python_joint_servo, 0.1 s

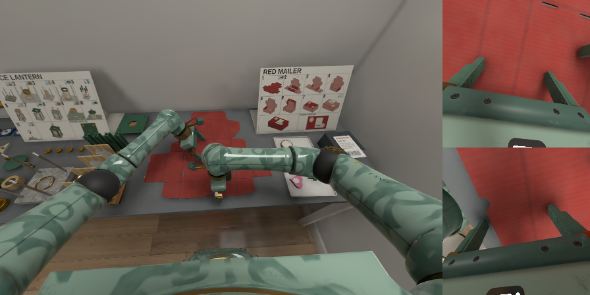R joints 64 14 -88 99 87 -107 29, 386 -4 15, 4 0 -100, 100 0 4, 110. L joints 54 14 -46 62 91 -90 -36, 566 61 18, 0 -50 -87, -100 -1 0, 109. Torso joints 295. Base. Head -3 53. Camera 155 -4 572, 60 -3 -80, -5 -100 0
right.servo_j([1.112, 0.245, -1.539, 1.729, 1.518, -1.868, 0.511])
right.gripper.move(0.110)
left.servo_j([0.941, 0.236, -0.799, 1.077, 1.595, -1.568, -0.634])
left.gripper.move(0.109)
torso.move(0.295)
base.move(0.000, 0.000, 0.000)
head.move(-0.052, 0.930)

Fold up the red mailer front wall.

right.servo_j([1.113, 0.242, -1.531, 1.703, 1.499, -1.853, 0.483])
right.gripper.move(0.109)
left.servo_j([0.934, 0.227, -0.804, 1.058, 1.584, -1.557, -0.648])
left.gripper.move(0.110)
torso.move(0.294)
